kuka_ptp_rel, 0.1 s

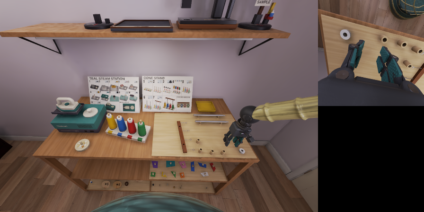R joints 140 51 9 122 -78 -44 44, 576 -405 91, -1 2 -100, 1 100 2, 46. Torso joints 706. Base. Camera 134 4 742, 75 5 -66, 6 -100 0

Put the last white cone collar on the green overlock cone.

PTP_REL {A1 0.92, A2 1.85, A3 -1.73, A4 -1.01, A5 -0.33, A6 -0.37, A7 -2.41}
